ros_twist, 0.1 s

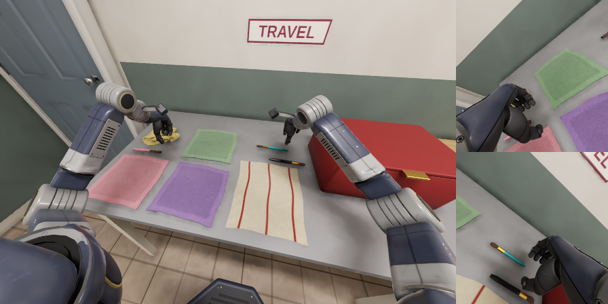R 677 -125 939, 12 0 -99, 99 -2 12, 43, tips 15 18 124, 21 75 126, 4 76 125, -12 76 122, -27 77 109. L 553 368 959, -1 -1 -100, -100 -1 1, 43, tips 15 -18 124, 21 -76 126, 4 -76 125, -12 -76 122, -27 -77 109. Base. Head 12 43. Camera 116 18 1335, 72 15 -68, 20 -98 0

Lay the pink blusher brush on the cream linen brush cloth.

right_twist: {linear: {x: -0.012, y: -0.018, z: -0.045}, angular: {x: -0.03, y: 0.08, z: 0.00}}
right_gripper: {position: 0.037}
right_thumb: {thumb_x: 0.000, thumb_y: -0.012, thumb_z: 0.000}
right_index: {index_x: 0.000, index_y: 0.000, index_z: 0.000}
right_middle: {middle_x: 0.000, middle_y: 0.000, middle_z: 0.000}
right_ring: {ring_x: 0.000, ring_y: 0.000, ring_z: 0.000}
right_little: {little_x: 0.000, little_y: 0.000, little_z: 0.000}
left_twist: {linear: {x: 0.030, y: 0.131, z: -0.055}, angular: {x: 0.00, y: -0.03, z: 0.04}}
left_gripper: {position: 0.037}
left_thumb: {thumb_x: 0.000, thumb_y: 0.011, thumb_z: 0.000}
left_index: {index_x: 0.000, index_y: 0.012, index_z: 0.000}
left_middle: {middle_x: 0.000, middle_y: 0.000, middle_z: 0.000}
left_ring: {ring_x: 0.000, ring_y: 0.000, ring_z: 0.000}
left_little: {little_x: 0.000, little_y: 0.000, little_z: 0.000}
cmd_vel: {linear: {x: 0.000, y: 0.000}, angular: {z: 0.00}}
head: {pan: 0.00, tilt: 0.00}
